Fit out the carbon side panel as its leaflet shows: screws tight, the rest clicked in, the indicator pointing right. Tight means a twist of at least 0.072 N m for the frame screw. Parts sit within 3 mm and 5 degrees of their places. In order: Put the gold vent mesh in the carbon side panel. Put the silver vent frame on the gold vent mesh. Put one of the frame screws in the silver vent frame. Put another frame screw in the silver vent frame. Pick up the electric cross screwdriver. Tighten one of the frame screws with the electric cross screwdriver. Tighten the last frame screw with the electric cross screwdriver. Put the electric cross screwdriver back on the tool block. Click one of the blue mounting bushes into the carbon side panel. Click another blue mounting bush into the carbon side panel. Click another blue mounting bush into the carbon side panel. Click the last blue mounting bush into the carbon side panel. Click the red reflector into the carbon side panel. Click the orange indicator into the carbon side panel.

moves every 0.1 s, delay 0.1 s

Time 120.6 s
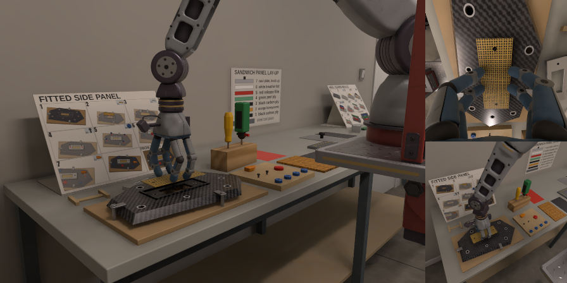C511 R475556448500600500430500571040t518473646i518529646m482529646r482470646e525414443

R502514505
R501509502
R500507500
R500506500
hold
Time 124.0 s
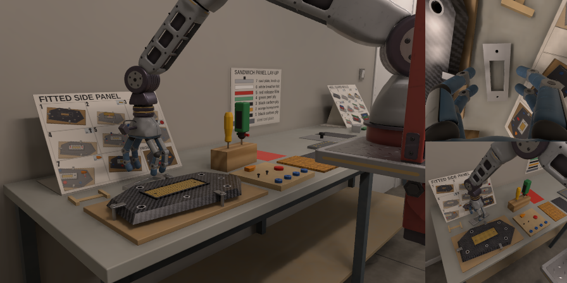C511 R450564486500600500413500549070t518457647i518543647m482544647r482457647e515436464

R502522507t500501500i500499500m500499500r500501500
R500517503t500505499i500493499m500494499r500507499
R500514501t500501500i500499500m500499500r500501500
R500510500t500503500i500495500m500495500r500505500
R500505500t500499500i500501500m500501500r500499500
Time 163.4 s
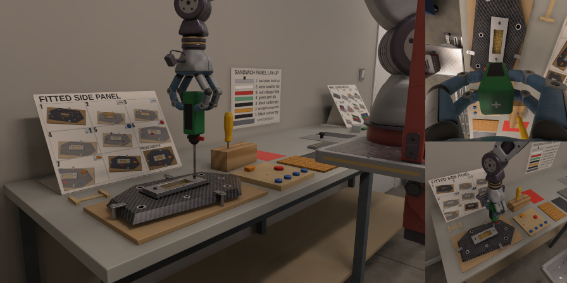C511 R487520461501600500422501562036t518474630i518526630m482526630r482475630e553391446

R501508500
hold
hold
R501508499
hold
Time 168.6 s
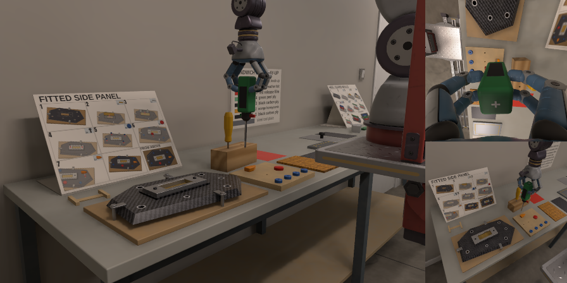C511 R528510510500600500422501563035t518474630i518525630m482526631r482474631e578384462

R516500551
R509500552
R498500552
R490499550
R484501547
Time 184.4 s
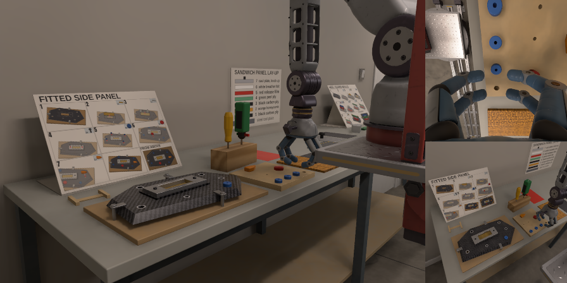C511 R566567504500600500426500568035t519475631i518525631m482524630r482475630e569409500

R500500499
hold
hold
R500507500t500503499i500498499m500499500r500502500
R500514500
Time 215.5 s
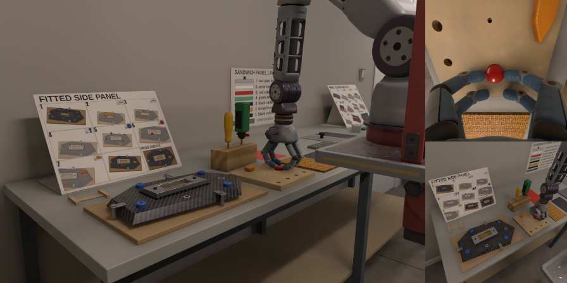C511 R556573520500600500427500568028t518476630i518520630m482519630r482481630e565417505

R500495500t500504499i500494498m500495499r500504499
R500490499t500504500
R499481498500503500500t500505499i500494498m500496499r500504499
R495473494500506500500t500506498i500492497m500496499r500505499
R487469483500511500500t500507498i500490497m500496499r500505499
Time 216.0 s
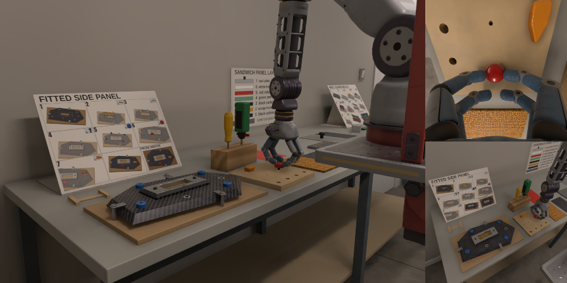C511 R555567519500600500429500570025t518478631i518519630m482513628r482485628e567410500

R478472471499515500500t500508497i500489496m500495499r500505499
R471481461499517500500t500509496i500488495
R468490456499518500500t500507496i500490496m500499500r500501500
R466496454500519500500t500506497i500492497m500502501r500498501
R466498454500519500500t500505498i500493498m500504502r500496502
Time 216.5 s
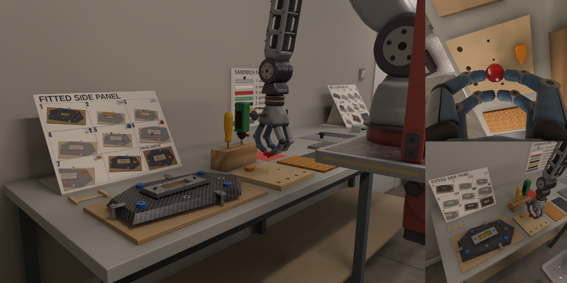C511 R542556502500600500451500587025t518478631i518519631m482508627r482491627e558402482

R465500454499519501500t500504498i500494498m500504502r500496502
R466500454499519501500t500503498i500495498m500504502r500496502
R466500454499519501500
R465500453499518501500i500496498m500502501r500498501
R465500453499518500500t500503499
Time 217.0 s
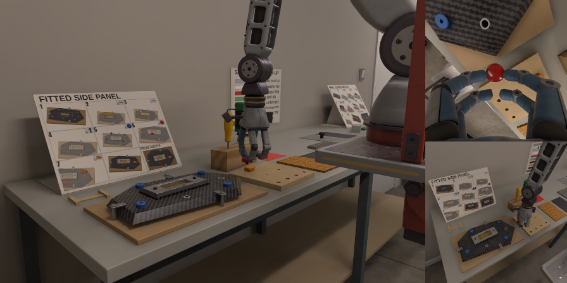C511 R524556478500600500483500599025t518478631i518520632m482513630r482486630e545402464

R465500454499519500500m500501500r500499500
R466500454499519501500t500502499m500501500r500499500
R466500454499519501500
R466500454499518500500i500497498
R466501454499518500500m500501500r500499500
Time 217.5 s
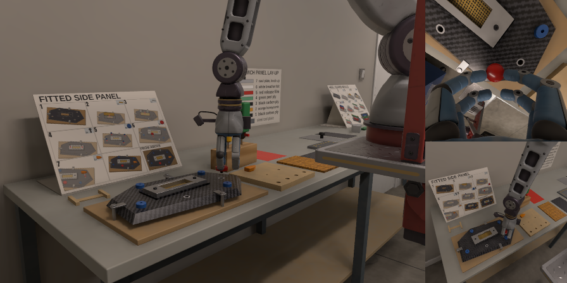C511 R506556453500600500516500599025t518478631i518519632m482515630r482484630e536404446

R468502457500517500500
R471503461500516500500
R478506470499511501500i500496499
R485508479499507501500t500503499m500499500r500501500
R492506490i500495498
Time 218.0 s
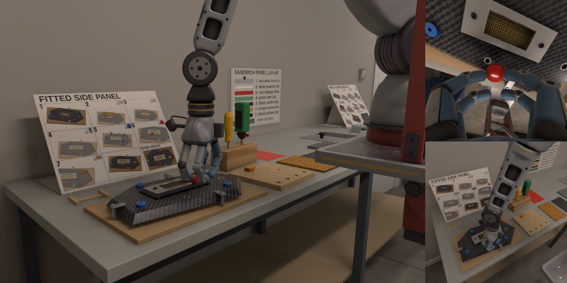C511 R491558434500600500541500591025t518478631i518520631m482515630r482483630e529409433

R497502496r500502500
Rr500501500
hold
R500501501i500496498r500499500
R498507502m500501500
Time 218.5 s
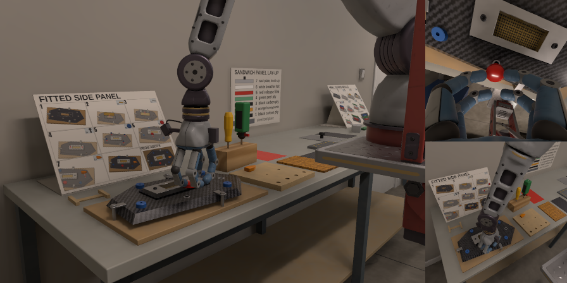C511 R490559432500600500543500590025t518478631i518520632m482514630r482485630e529410433

R496512504
R496513503t500502499
R498511501
R499508500i500497499
R500507500
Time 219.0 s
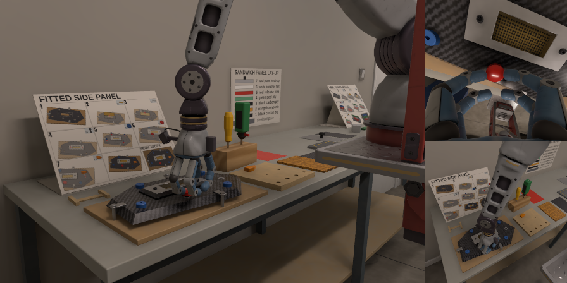C511 R489565433500600500543500590025t518478631i518520631m482515630r482484630e525414434

R500507500
R500508500
R501510500t500503499i500495499m500498500r500501500
R501511500t500505499i500491498m500495498r500504498
R501510500
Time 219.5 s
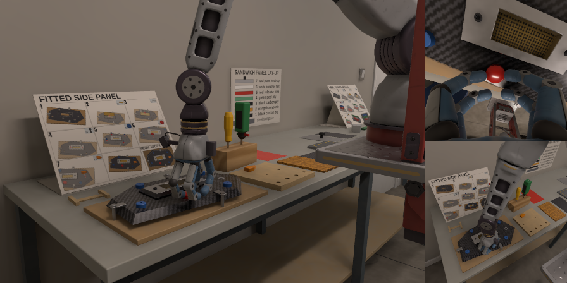C511 R489567433499600500543500590026t518478629i518520629m482514630r482485630e523416434

Ri500491499
R501505500
R501500500
R501497500t500506500
R501496500
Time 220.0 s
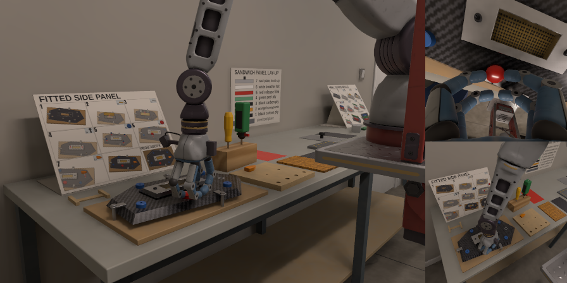C511 R489566433499600500543500590025t518478631i518520631m482511628r482488628e524415434

hold
Rt500506497i500491496
Rt500505497i500493497m500501501r500499501
Rt500504497i500494497m500502501r500498501
Rt500503498i500496498
Rt500501500i500499500m500500499r500500499
Rt500499500i500501500m500499499r500501499
R500500500m500500499r500500499
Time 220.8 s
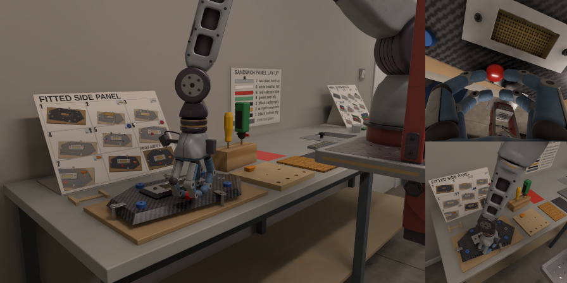C511 R489565433500600500543500590025t518478632i518519632m482512628r482487629e524415434

Rt500499500i500502500m500501500r500499500
R500498500t500498499i500503499m500507501r500494501
R500494501t500496499i500506499m500511502r500490502
R502487505500498500500t500493499i500508499m500514502r500487502
R506483511500495500500t500496500i500506500
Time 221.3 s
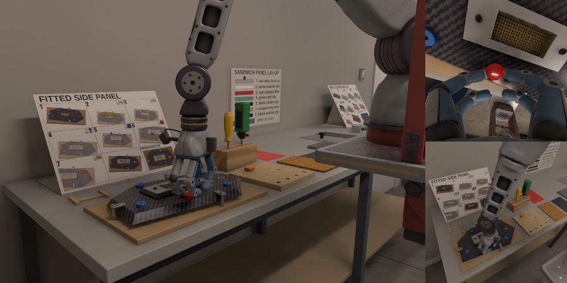C511 R489563434500600500542500591036t518473631i518525631m482521630r482478630e526413434

R512484523500489500500i500503500m500507501
R517490534500485500500
R520494541500483500500
R522497542501482500500
R522499542501481500500
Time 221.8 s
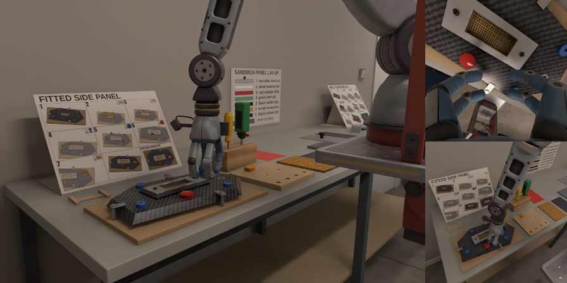C511 R498558451499600500517501599040t518471631i518528631m482528631r482473630e533407446

R522500542501481499500
R522500543501482499500
R522500543501482500500
R522500543500481500500
R522500543500481500500
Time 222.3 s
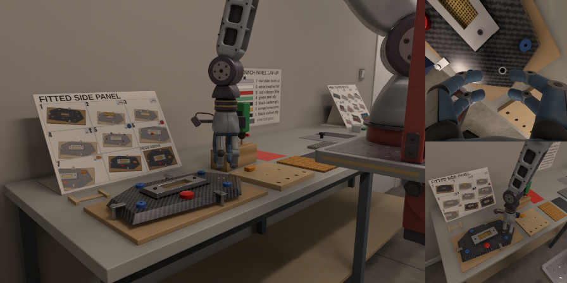C511 R510558473500600499483500599040t518472631i518528631m482528631r482473630e539405462

R521500543501482500500
R522500542501482500500
R522500542501481499500
R522500543501481499500
R521502543501482500500
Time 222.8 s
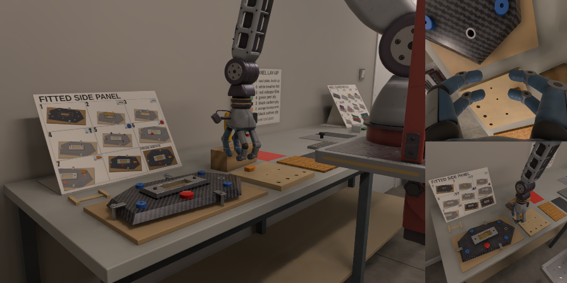C511 R521558496500600500451500587040t518472631i518528631m482528631r482473630e547406477

R522505542501482500500
R520510539501482499500
R518515534500484499500
R512518524500489500500
R507518513501493500500
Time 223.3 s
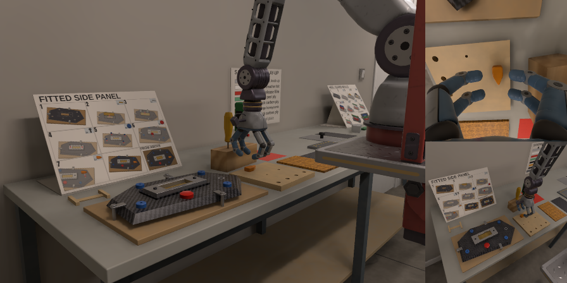C511 R531563514500600499429500570040t518472631i518528631m482528631r482473630e553411491

R502512505
hold
hold
hold
R501506500t500503500i500498500m500498500r500501501
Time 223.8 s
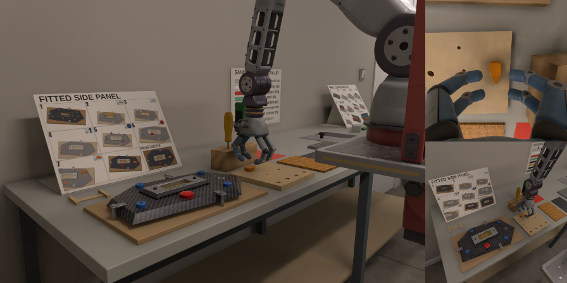C511 R531566516500600500427500568040t518472631i518528631m482528631r482473630e552414493

R501511500t500503499i500498499r500501500
R500511500t500505498i500494498m500494498r500505498
R500507500t500502500i500498500m500498500r500502500
R500504500t500501499i500496499m500496499r500504499
Rt500498501i500501501m500501501r500500501
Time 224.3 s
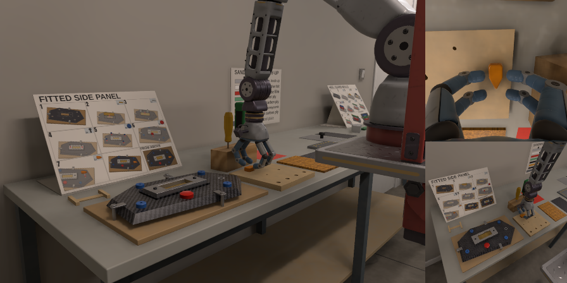C511 R532571516500600500427500568032t518476630i518524630m482524630r482476630e550417495

R500500500t500500499i500498500m500498500r500502500
Rt500500501i500501501m500501501r500499501
Rt500502501i500499501m500499501r500501501
Rt500505501i500496501m500496501r500504501
Rt500505500i500495500m500495500r500505500
Rt500504500i500495500m500495500r500505500
Rt500503500i500495500m500495500r500505500
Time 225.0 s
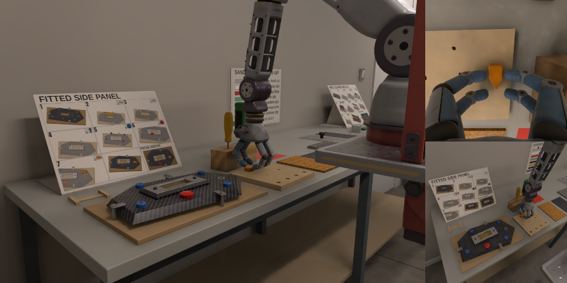C511 R532571516500600500427500568024t518480631i518520631m482520631r482480631e550417495

Ri500495500m500495500r500505500
Rt500503500
Rt500500498i500497498m500498498r500502498
R500500500t500502497i500494496m500496497r500504497
R500496500t500502498i500495497
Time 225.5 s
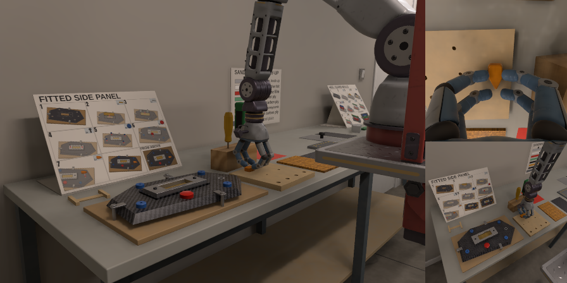C511 R532571516500600500427500568018t518482630i518516631m482514630r482486630e550417495

R500491500t500504499i500493498m500495499r500505499
R499482498t500505499i500493498m500496499r500504499
R497475495t500506498i500492497m500496499r500504499
R491470484500501500500t500508497i500490496m500495499r500505499
R485471473t500509496i500488494m500495498r500505498
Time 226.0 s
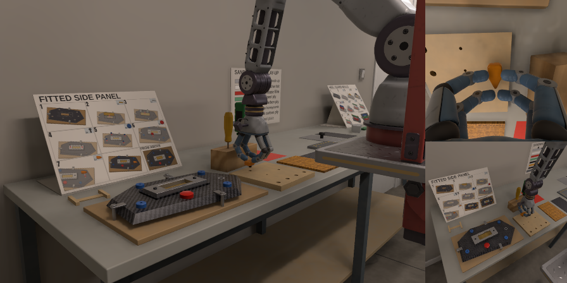C511 R531562514500600500427500568018t518482631i518516631m482508628r482492628e553409489

R479478462499501500500
R475487456499501500500t500507497i500490496m500499500r500501500
R473495453500502500500t500505497i500491496m500501501r500499501
R473499453i500493497m500502501r500498501
R474502456499501500500t500504497i500494497m500503501r500497501
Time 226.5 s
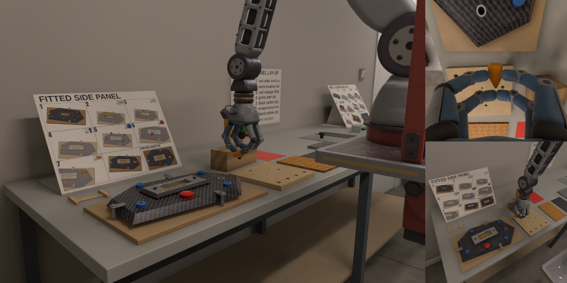C511 R519554493500600501429500570017t518482632i518516632m482507628r482493628e547403471

R477503461t500503498
R483506470i500495498m500502501r500498501
R488508478m500502501r500498501
R494506489
R498502497500501501500i500496498
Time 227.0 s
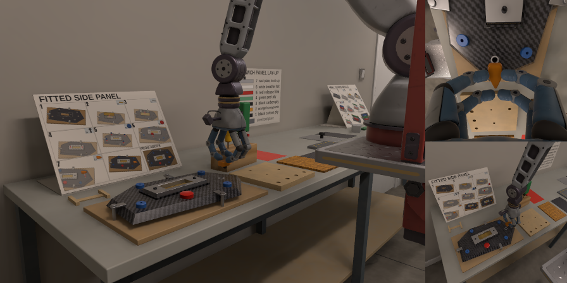C511 R509557477501600500429500570017t518482631i518516632m482510629r482490629e539405463

R500500500
Rt500502499
R500501500
R497506498
R494512495r500499501
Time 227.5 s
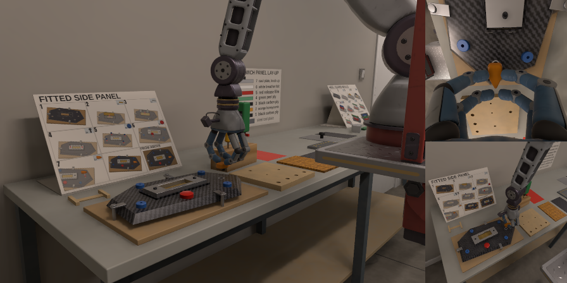C511 R509557476500600500430500571017t518482631i518516632m482511630r482489630e538406463

R495514496
R498511499
R500508500
R500507500
R500508500
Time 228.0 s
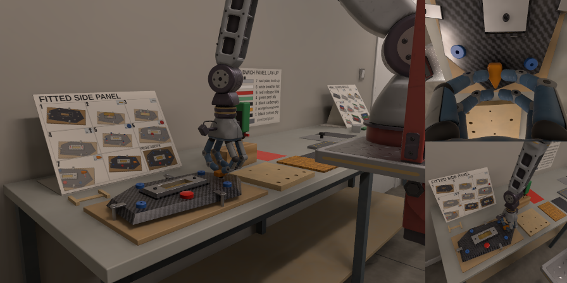C511 R507563475500600500430500571017t518482631i518516632m482511630r482488630e534411464

R500508500
R500509500t500503499i500495498r500501499
R500511500t500505499i500492497m500497499r500504498
Rt500506499i500491498m500496498
hold
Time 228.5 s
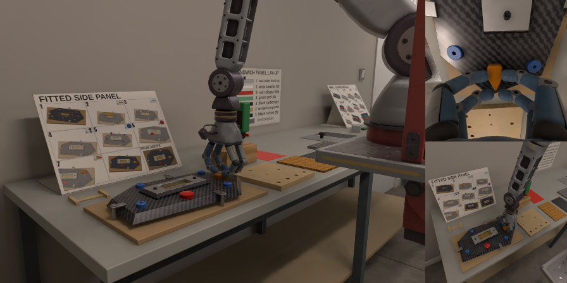C511 R507565475499600500430500571018t518481629i518516629m482510629r482490629e533412465

R500504500m500498499
R500499500
R500497500
R500495500
Rt500506497
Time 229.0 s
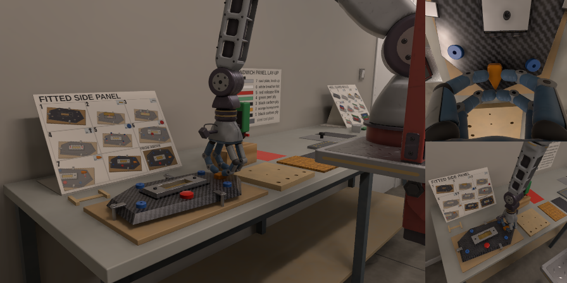C511 R507564475499600500430500571017t518482631i518515632m482507628r482492629e534411464

Ri500490495m500499500r500502499
Rt500501501i500501499m500507503r500494502
Rt500499502
Rm500506502
Rt500496500i500506501m500506501r500494501
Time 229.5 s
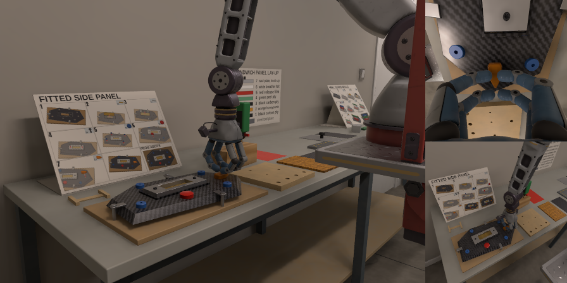C511 R507563475500600500430500571010t518486630i518512630m482512630r482488630e534410464

R500501500t500493500i500508500m500508500r500492500
Rt500490500i500510500m500510500r500490500
R500500500t500489502i500511500m500511500r500489500
R500492500t500489501i500512500m500512500r500488500
R500483500t500490503i500512504m500512503r500488503
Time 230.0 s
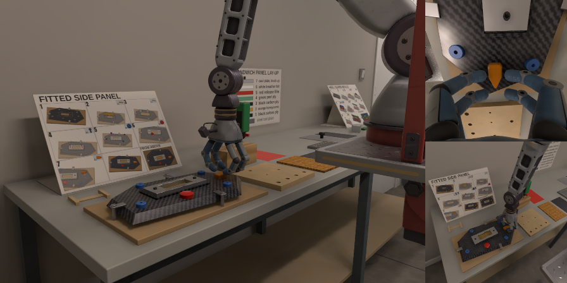C511 R507563475500600500430500571034t518474632i518525630m482525631r482475631e535410464

R500473500t500493502m500508503
R500467500r500496503
R500461500i500501501
R500458500
R500459500
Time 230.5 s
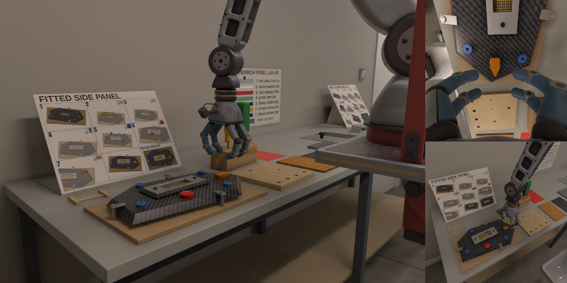C511 R507547475499600500430499571053t518465634i518535634m482534634r482466634e548397458

R500464500
R500472500
R500479500
R500489500
R500496500
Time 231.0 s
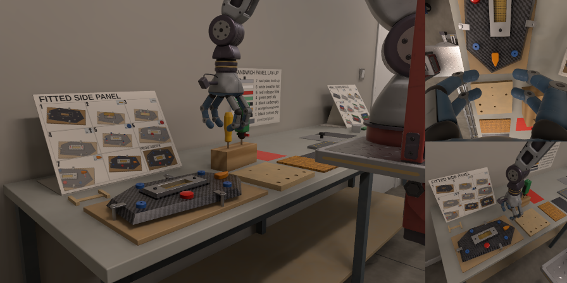C511 R507531475499600500430499571053t518465634i518534634m482534634r482466634e558390454

hold
hold
hold
hold
hold
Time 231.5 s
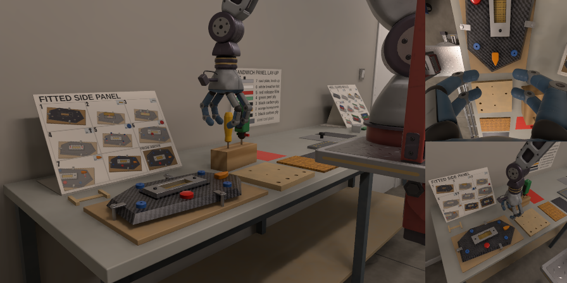C511 R507531475500600500430500571053t518465634i518534634m482534634r482466634e558390454

hold
hold
hold
hold
hold
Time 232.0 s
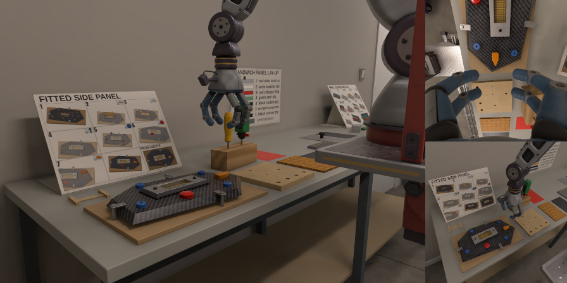C511 R507531475500600500430500571053t518465634i518534634m482534634r482466634e558390454

done
